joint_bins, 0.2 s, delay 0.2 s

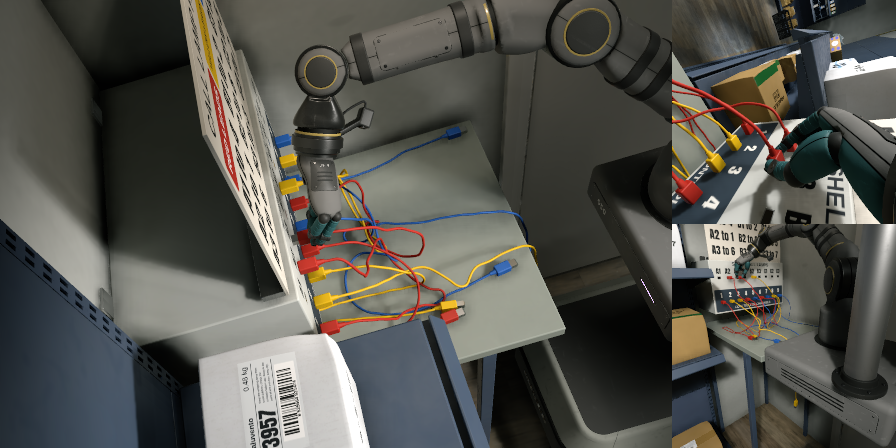R joints 36 47 42 55 15 69 -112, 623 -22 1100, 45 5 -89, -2 100 4, 4, tips 14 28 104, 13 51 105, 5 38 52. Torso joints 578. Base. Camera 574 484 1883, 2 -55 -84, -96 23 -17

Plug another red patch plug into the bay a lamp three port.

127 130 127 124 127 130 128 0 130 143 118 132 115 117 128 128 129 128 128 128 128
